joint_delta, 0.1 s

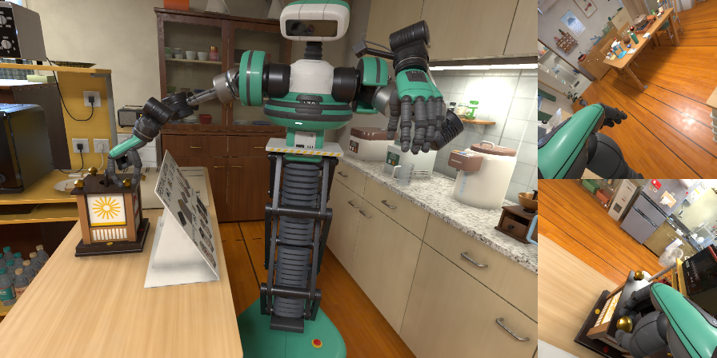R joints -16 66 13 114 33 -95 87, 368 -506 1064, -2 5 -100, 29 -96 -5, 19, tips 16 29 124, 24 62 125, 6 64 125, -10 42 56, -22 41 51. L joints 61 33 -35 103 41 -103 37, 535 167 1268, 0 0 -100, -100 0 0, 96, tips 15 12 123, 21 -106 124, 4 -106 125, -13 -107 122, -28 -104 102. Torso joints 436. Base. Camera 1145 -35 1367, -95 -8 -32, -10 99 6

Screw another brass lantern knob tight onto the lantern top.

R489502507503498511484485t500503500i500499500m500499500r500500500l500500500 B500500500
